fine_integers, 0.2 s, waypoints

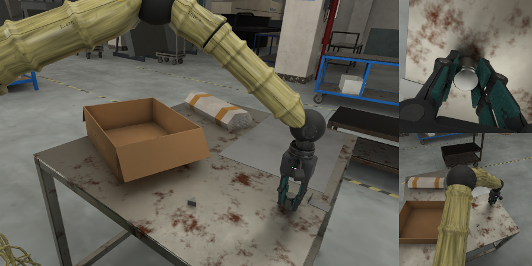R 685 -786 831, 0 -1 -100, 0 100 -1, 29. Camera 23 -912 1304, 75 52 -41, 59 -80 5
68502,-78623,83117,18,31414,-129,2874

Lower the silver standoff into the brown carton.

68538,-78399,85117,25,31398,-128,114
